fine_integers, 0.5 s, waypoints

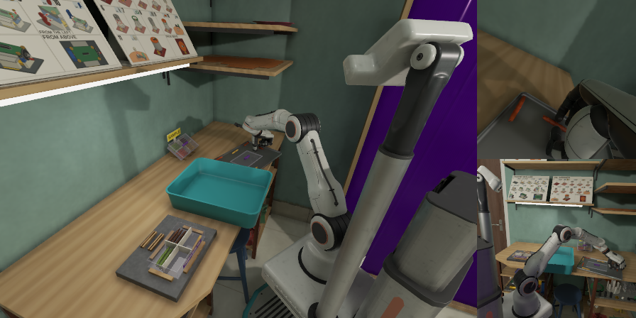R 780 -295 3, 15 -13 -98, 29 -94 17, 1, tips 24 51 154, 25 84 157, 9 62 105, -14 57 93, -30 56 85. Base. Camera -177 585 652, 69 -52 -49, -58 -81 4
77974,-29462,306,29425,4568,1959,60,2418,5124,15358,2543,8436,15687,905,6193,10550,-1376,5725,9344,-3036,5556,8479,0,0,0

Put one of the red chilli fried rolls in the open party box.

77133,-29286,1814,30387,4860,3812,348,2417,4802,15571,2533,8419,15685,902,6170,10525,-1381,5731,9334,-2983,5539,8457,4,-12,1
